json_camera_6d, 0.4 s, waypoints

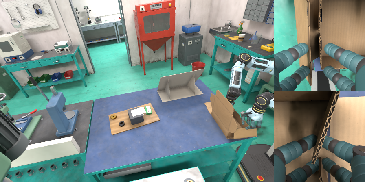R 693 186 1163, -6 81 59, -3 -59 81, 0, tips 19 -9 128, 19 5 127, -19 9 128, -19 -4 127. L 716 218 917, 5 78 62, -5 -62 78, 20, tips 19 14 130, 19 -22 130, -19 -22 130, -19 14 130. Base. Camera 936, -13 -80 -58
{"right": {"position": [0.693, 0.186, 1.163], "rotation": [-0.998, -0.030, -0.058, -0.030, -0.591, 0.806], "gripper": 0.000, "thumb": [0.019, -0.009, 0.128], "index": [0.019, 0.005, 0.127], "middle": [-0.019, 0.009, 0.128], "ring": [-0.019, -0.004, 0.127]}, "left": {"position": [0.716, 0.218, 0.917], "rotation": [-0.998, 0.067, -0.007, -0.047, -0.619, 0.784], "gripper": 0.020, "thumb": [0.019, 0.014, 0.130], "index": [0.019, -0.022, 0.130], "middle": [-0.019, -0.022, 0.130], "ring": [-0.019, 0.014, 0.130]}, "base": [0.000, 0.000, 0.000]}

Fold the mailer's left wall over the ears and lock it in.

{"right": {"position": [0.697, 0.196, 1.171], "rotation": [-0.998, -0.022, -0.053, -0.029, -0.591, 0.806], "gripper": 0.000, "thumb": [0.018, 0.001, 0.124], "index": [0.019, -0.008, 0.121], "middle": [-0.019, -0.007, 0.121], "ring": [-0.019, 0.007, 0.121]}, "left": {"position": [0.706, 0.285, 0.823], "rotation": [-0.992, 0.001, -0.127, -0.077, -0.803, 0.591], "gripper": 0.058, "thumb": [0.019, 0.037, 0.131], "index": [0.019, -0.037, 0.131], "middle": [-0.019, -0.038, 0.131], "ring": [-0.019, 0.037, 0.131]}, "base": [0.000, 0.000, 0.000]}
